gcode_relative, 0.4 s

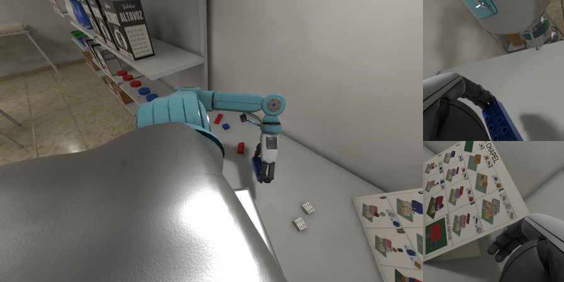R 469 -300 238, 0 0 -100, 96 29 0, 51, tips 15 14 124, 21 80 125, 4 79 125. L 323 307 130, 0 1 -100, 18 98 1, 90, tips 15 5 125, 23 -100 126, 6 -99 126. Base. Head 78 49. Camera 91 77 584, 14 65 -75, 98 -21 0

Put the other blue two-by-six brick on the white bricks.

T1 G91 G1 X0.0 Y0.0 Z-0.6 A0.0 B0.0 C0.0 S51.1
T2 G91 G1 X0.0 Y0.0 Z0.0 A0.0 B0.0 C0.0 S75.0
M100 (base) -20.3 28.1 1.8
